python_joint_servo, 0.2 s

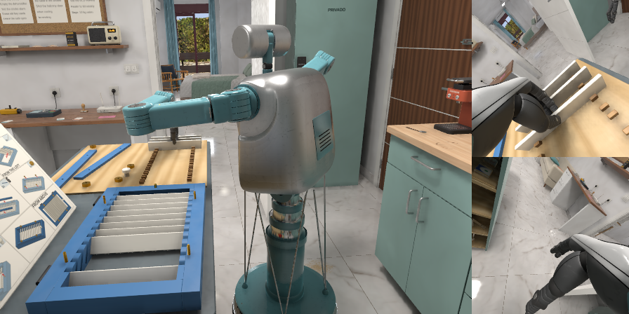R joints 28 112 -79 143 -10 -32 102, 262 -394 795, -8 0 -100, 100 0 -8, 96, tips 15 -12 123, 21 106 124, 4 106 125. L joints 93 46 -84 114 75 -57 18, 498 100 930, 0 0 -100, -61 79 0, 7, tips 15 -36 124, 21 -57 126, 4 -57 126. Torso joints 244. Base. Camera -499 1140 1340, 52 -79 -33, -84 -54 -2
right.servo_j([0.483, 1.953, -1.383, 2.498, -0.172, -0.563, 1.786])
right.gripper.move(0.096)
right.move_thumb(0.015, -0.012, 0.123)
right.move_index(0.021, 0.106, 0.124)
right.move_middle(0.004, 0.106, 0.125)
left.servo_j([1.621, 0.801, -1.466, 1.983, 1.308, -0.997, 0.308])
left.gripper.move(0.007)
left.move_thumb(0.015, -0.036, 0.124)
left.move_index(0.021, -0.057, 0.126)
left.move_middle(0.004, -0.057, 0.126)
torso.move(0.244)
base.move(0.000, 0.000, 0.000)

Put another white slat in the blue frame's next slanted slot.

right.servo_j([0.483, 1.952, -1.382, 2.498, -0.171, -0.563, 1.785])
left.servo_j([1.616, 0.801, -1.468, 1.984, 1.300, -0.993, 0.310])
left.gripper.move(0.001)
left.move_thumb(0.015, -0.034, 0.124)
left.move_index(0.021, -0.054, 0.126)
left.move_middle(0.004, -0.051, 0.126)
